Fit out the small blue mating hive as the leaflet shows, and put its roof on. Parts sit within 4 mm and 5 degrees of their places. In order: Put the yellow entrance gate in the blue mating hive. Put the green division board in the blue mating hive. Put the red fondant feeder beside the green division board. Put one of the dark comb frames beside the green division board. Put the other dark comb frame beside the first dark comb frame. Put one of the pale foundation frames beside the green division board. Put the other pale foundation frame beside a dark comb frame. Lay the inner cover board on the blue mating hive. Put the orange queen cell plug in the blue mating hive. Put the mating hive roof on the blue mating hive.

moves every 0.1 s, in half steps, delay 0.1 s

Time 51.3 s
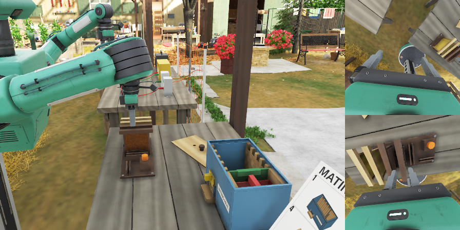C520 R460602505500600500514500401034e474522416 L417547605500600500554500416110e339534635

R499538498
R497534499
R497530499
R498518497
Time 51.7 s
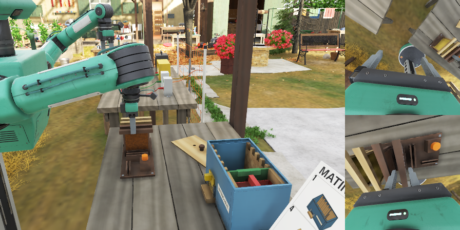C520 R460611505500600500514500401034e476527418 L417547605500600500554500416110e339534635

hold
hold
R499496498502500499466
hold
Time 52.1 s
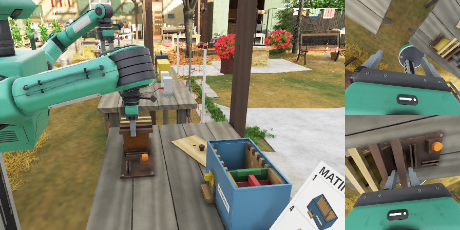C520 R460611505500600500514500401033e476527418 L417547605500600500554500416110e339534635

hold
hold
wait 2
R499474498498502501500
R499446498
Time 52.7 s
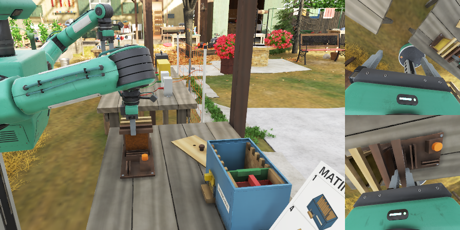C520 R460611505500600500514500401017e476527418 L417547605500600500554500416110e339534635

R498420497
R496402498
R498392497
R501390497
